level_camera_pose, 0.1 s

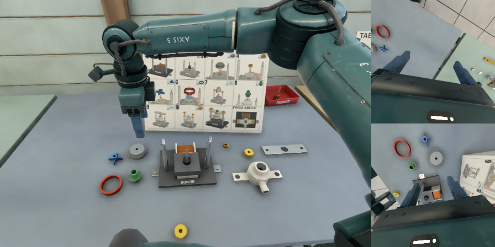R -116 319 360, 0 100 -1, -7 1 100, 69. L -436 249 180, 0 100 0, -96 0 -27, 110. Base. Head -16 42. Camera 1264, 0 67 75, 100 0 0
R471580340500600499493501600069 L391562295500600500404500473110 B500500500 E500500

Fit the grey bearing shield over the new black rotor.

R464591343500600500493500600072
